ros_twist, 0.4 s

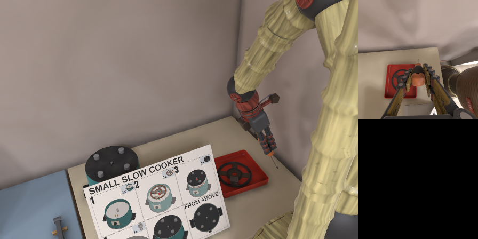R 429 -185 243, -4 -42 -91, -99 10 -1, 31. Base. Camera -181 456 976, 71 -37 -59, -48 -87 -4

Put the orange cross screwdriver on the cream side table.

twist: {linear: {x: -0.160, y: -0.107, z: -0.144}, angular: {x: -0.15, y: 0.02, z: 0.40}}
gripper: {position: 0.021}
cmd_vel: {linear: {x: 0.000, y: 0.000}, angular: {z: 0.000}}
